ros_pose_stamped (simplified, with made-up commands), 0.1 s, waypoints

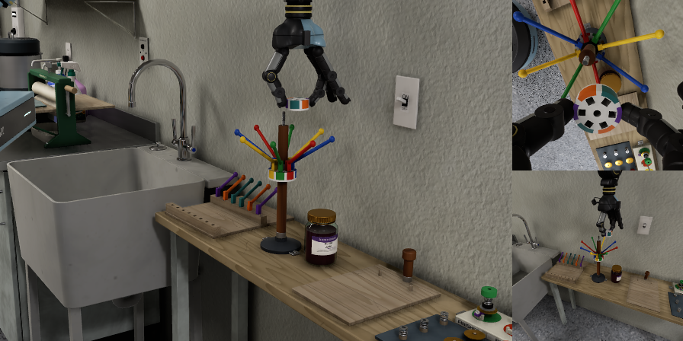R 786 120 379, 1 -1 -100, 98 18 1, 47, tips 0 -37 175, 30 95 176, 0 34 178, -30 103 173. Camera 579 -1423 612, 7 96 -25, 100 -7 1
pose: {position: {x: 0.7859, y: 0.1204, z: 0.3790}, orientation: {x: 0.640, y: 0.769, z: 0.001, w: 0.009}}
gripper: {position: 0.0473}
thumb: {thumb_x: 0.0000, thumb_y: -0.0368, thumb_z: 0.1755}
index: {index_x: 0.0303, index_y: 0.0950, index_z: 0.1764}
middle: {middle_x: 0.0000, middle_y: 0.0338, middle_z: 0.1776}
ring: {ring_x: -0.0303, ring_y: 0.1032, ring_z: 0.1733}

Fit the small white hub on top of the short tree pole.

pose: {position: {x: 0.7613, y: 0.1639, z: 0.3739}, orientation: {x: 0.698, y: 0.716, z: -0.001, w: 0.009}}
gripper: {position: 0.0337}
thumb: {thumb_x: 0.0000, thumb_y: -0.0224, thumb_z: 0.1718}
index: {index_x: 0.0303, index_y: 0.0948, index_z: 0.1765}
middle: {middle_x: 0.0000, middle_y: 0.0138, middle_z: 0.1720}
ring: {ring_x: -0.0303, ring_y: 0.1081, ring_z: 0.1698}
